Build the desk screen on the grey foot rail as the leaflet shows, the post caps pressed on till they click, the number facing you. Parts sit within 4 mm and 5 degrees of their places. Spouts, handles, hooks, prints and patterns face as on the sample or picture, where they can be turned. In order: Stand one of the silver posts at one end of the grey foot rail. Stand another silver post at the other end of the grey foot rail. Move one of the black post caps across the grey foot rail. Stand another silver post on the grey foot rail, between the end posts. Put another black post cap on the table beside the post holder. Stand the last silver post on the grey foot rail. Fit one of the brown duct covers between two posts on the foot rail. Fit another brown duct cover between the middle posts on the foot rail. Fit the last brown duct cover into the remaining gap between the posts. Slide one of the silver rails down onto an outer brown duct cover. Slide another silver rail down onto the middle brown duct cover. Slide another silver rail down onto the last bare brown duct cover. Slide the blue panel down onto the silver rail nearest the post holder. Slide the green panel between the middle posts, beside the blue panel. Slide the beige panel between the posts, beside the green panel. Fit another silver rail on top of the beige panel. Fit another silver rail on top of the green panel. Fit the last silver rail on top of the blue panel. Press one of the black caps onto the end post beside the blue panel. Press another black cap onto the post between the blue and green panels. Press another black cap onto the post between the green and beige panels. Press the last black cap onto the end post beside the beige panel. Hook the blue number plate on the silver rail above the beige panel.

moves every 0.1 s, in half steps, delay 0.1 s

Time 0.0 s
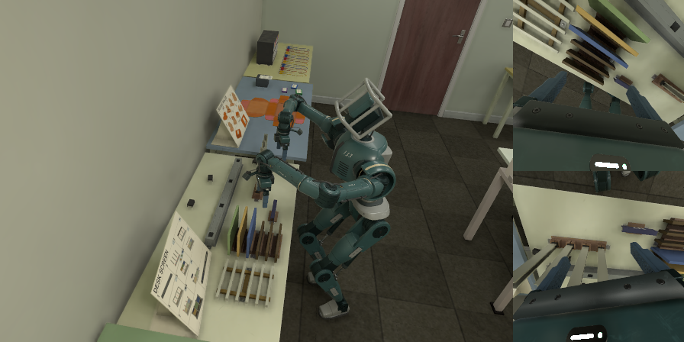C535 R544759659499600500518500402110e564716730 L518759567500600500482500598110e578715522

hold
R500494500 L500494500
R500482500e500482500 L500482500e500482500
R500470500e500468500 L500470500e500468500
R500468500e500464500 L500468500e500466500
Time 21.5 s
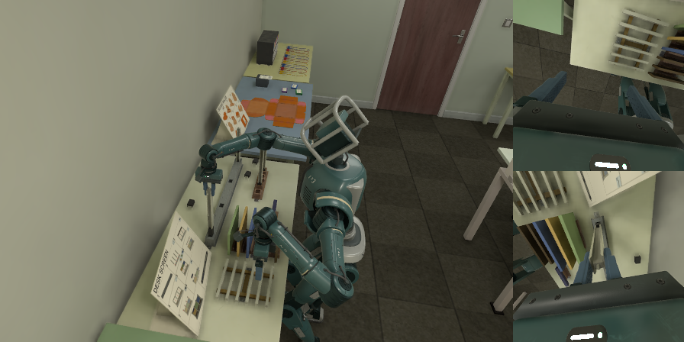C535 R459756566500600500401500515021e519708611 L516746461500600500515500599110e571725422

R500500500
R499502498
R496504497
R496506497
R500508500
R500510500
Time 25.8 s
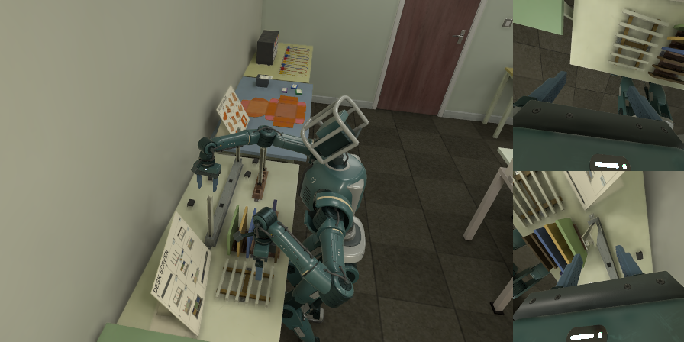C535 R455751573497600493405499533064e519707617 L516746461500600500515500599110e571725422

R456540576479556512500
R455546579481556516500
R453550579484556517500
R453552579486556518500
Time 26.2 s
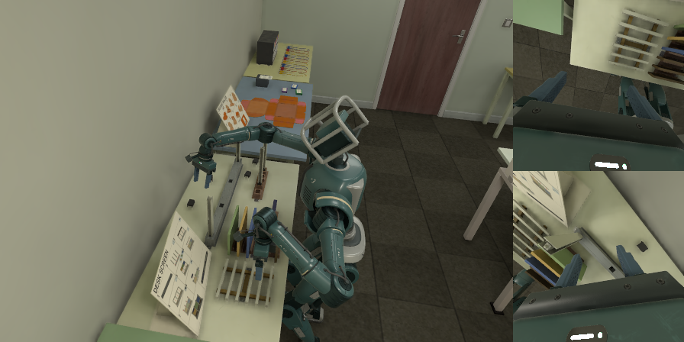C535 R445759590482597482427499568064e521712635 L516746461500600500515500599110e571725422

R454554581487556519500
R456554580490554520500
R456554580492554521500
R456558580492552521500
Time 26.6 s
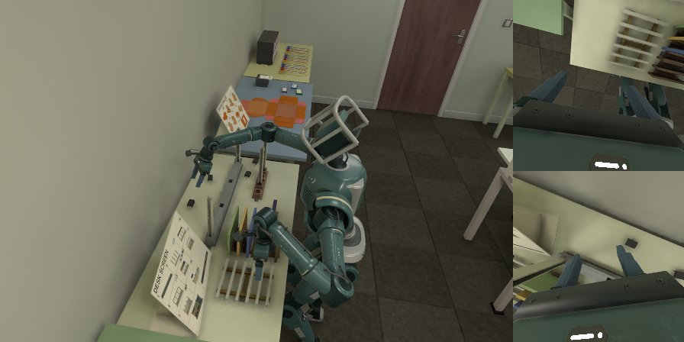C535 R435771607462591484461499592064e525719646 L516746461500600500515500599110e571725422

R460562579494550520500
R463566575499548521500
R465566565500544520500
R473564550502534514500
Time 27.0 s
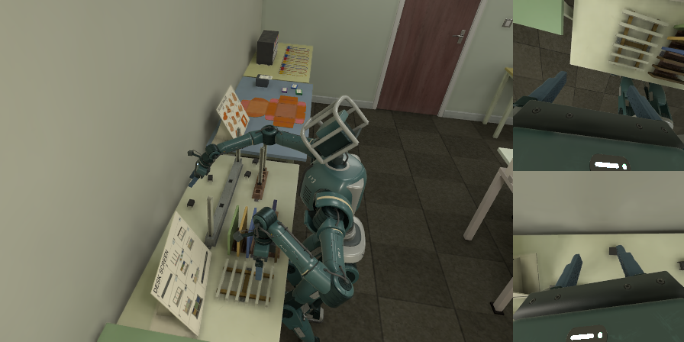C535 R426784625445583499498500600064e526726650 L516746461500600500515500599110e571725422

R483556535502524510500
R492544519501512506500
R495530509499506503500
R499516503500502500500
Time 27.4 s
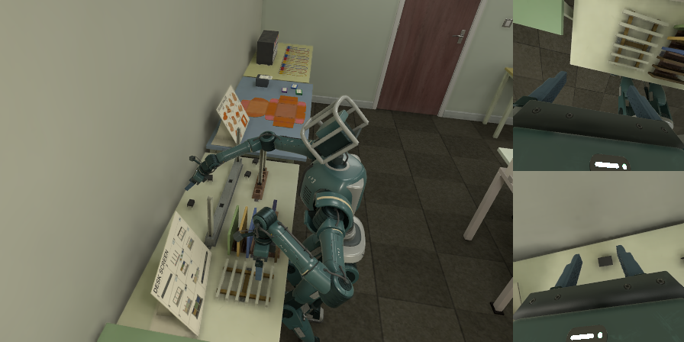C535 R422797633439578511517500599064e525732647 L516746461500600500515500599110e571725422

hold
hold
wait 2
R500500500
R500510500e499502498 L500510500e500510500
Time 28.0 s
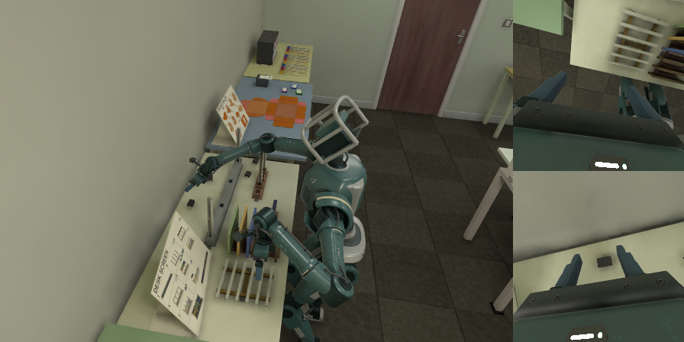C535 R422799633439578511518500598064e525734646 L516746461500600500515500599110e571725422

R500526500e499520498 L500526500e500526500
R500540500e499536498 L500542500e502536499
R500548500e499544498 L500548500e504538500
R500546500e499544498 L500546500e503542501
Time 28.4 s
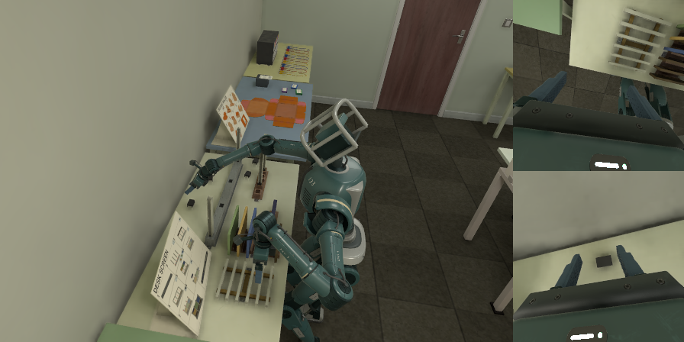C535 R422804633439578511518500598064e525738646 L516752461500600500515500599110e571729422

R500540500e500540500 L500540500e500540500
R498536501e500536500 L500536500e500538500
R500532500e501536502 L500532500e496540500
R500518500e502524504 L500518500e494530501
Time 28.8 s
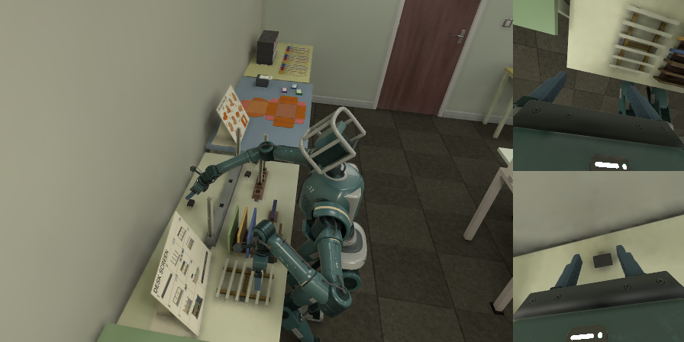C535 R422813633439578511518500598064e525747645 L516761461500600500515500599110e572738422

hold
hold
hold
hold
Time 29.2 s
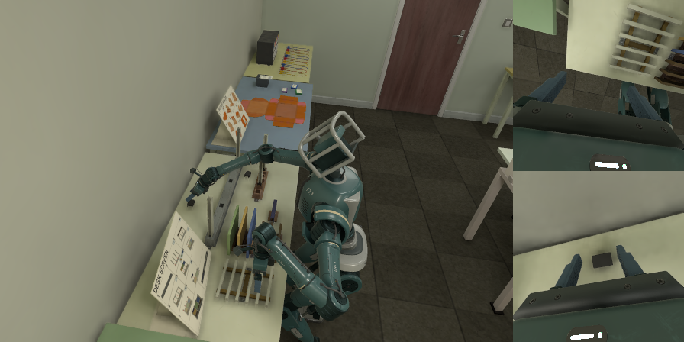C535 R422815633439578511518500598064e525750646 L516763461500600500515500599110e571742422

R500504500
R500518500
R500536500
R501548502
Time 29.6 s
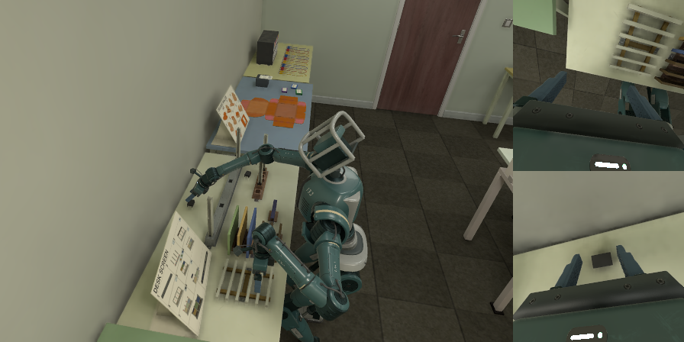C535 R422817633439578511518500598064e525751645 L516763461500600500515500599110e571742422

R501550502
R501540502
R500528500
R500514500
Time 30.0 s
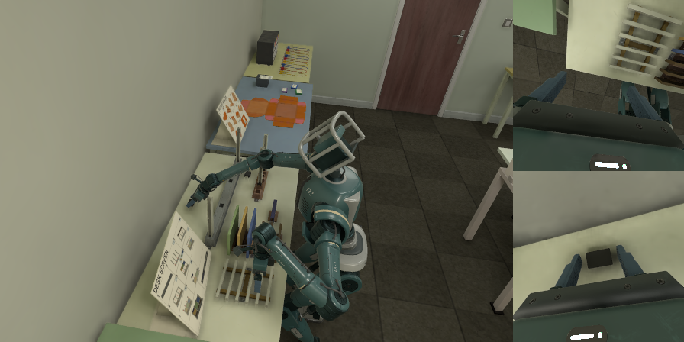C535 R422827633439579511518500598064e524757642 L516763461500600500515500599110e571742422

hold
hold
R500500500500500500460
R500500500500500500460
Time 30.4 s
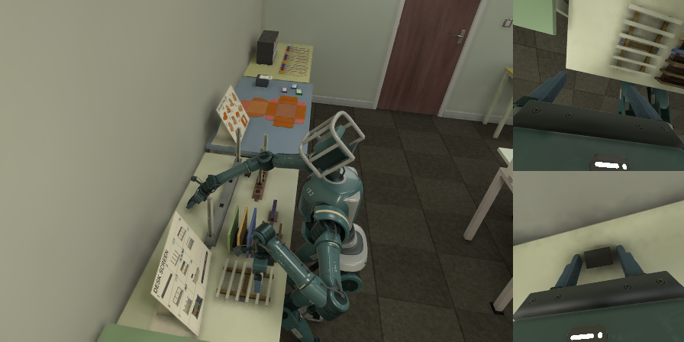C535 R422828633439578511518500598064e524758641 L516763461500600500515500599110e571742422

R500500500500500500460
R500500500500500500460
R500500500500500500460
R500500500500500500490
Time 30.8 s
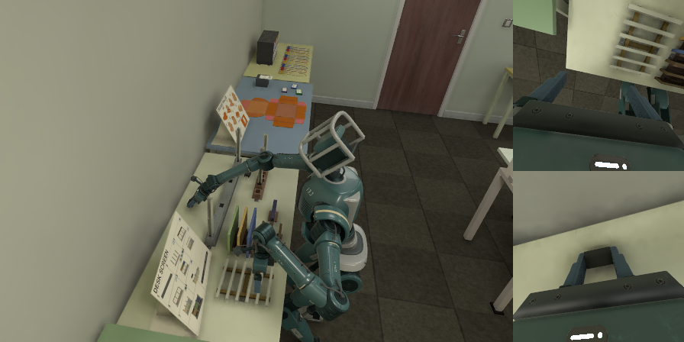C535 R422828633439578511518500598043e524758641 L516763461500600500515500599110e571742422

R500500500500500500490
R500500500500500500490
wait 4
R503478501
R511456499
R533440495
R560440492
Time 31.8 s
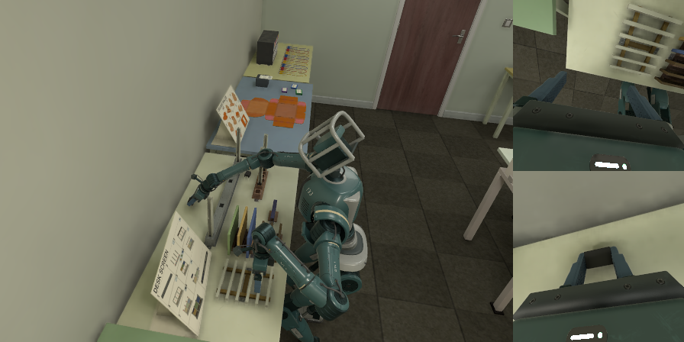C535 R423824633439578511518500598043e525754644 L516763461500600500515500599110e571742422

R583450489
R597464485
R603476484e548468564
R606484485499498498500e550476558
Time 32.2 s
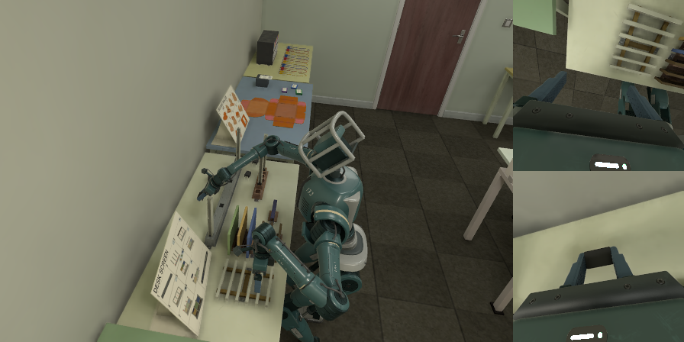C535 R440813631438578511518500598043e534744661 L516763461500600500515500599110e571742422

R608492485e550486549
R608500485e546494542
R607510483e542504538
R603518484502498499500e541512531
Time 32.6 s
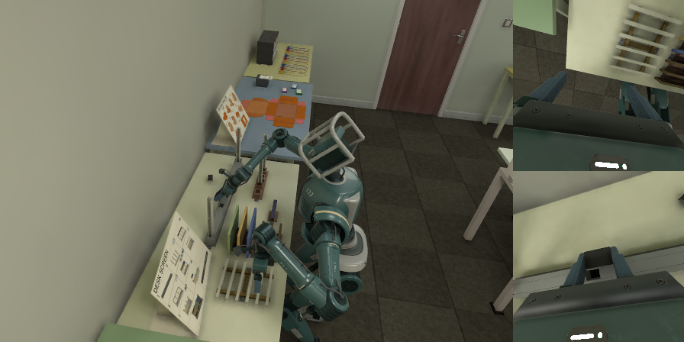C535 R463811627438578510517500599043e545740672 L516763461500600500515500599110e570743422

R598536487e533522522
R585552488e526528518
R562560491e515536508
R537562494e501534497
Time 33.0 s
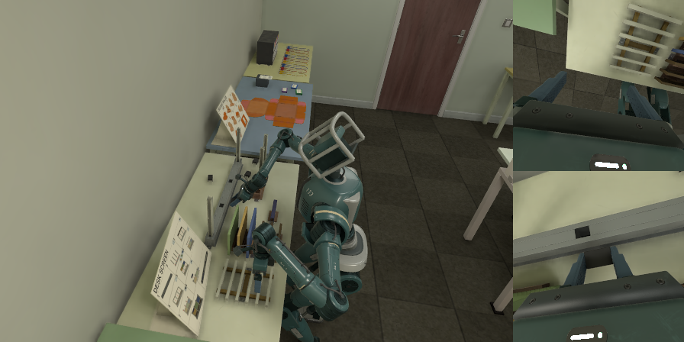C535 R483818624438578510516499599043e552745678 L516763461500600500515500599110e571742422

R516550497
R506536499
R502518499
hold
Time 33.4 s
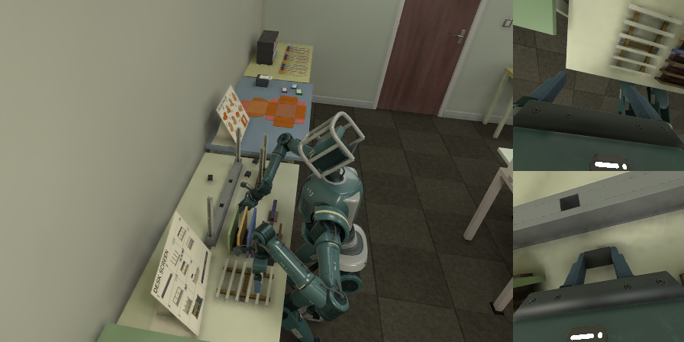C535 R489828623439578511516499599043e552751677 L516763461500600500515500599110e571742422

hold
R500500500
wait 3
R500500500500500500514
hold
hold
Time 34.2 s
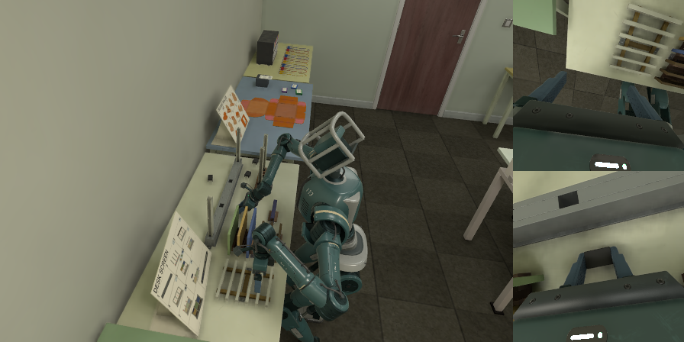C535 R489829623439578510516499599046e552751677 L516763461500600500515500599110e571742422

hold
hold
hold
R500480500
R500454500499498498500
